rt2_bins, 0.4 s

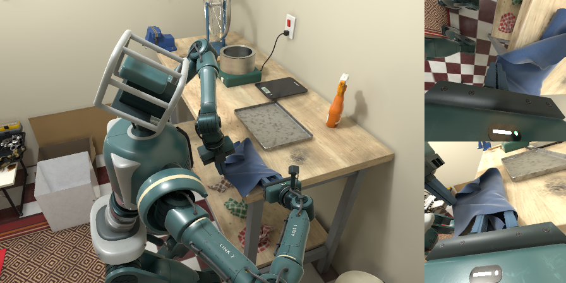R 393 -108 905, 0 97 -26, 100 0 0, 32. L 259 -27 905, 20 0 -98, 98 0 20, 2. Base. Camera -39 -773 1647, 27 75 -61, 94 -34 -1

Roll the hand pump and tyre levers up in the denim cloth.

0 128 128 128 128 128 128 183 132 126 113 128 128 128 249 128 128 128
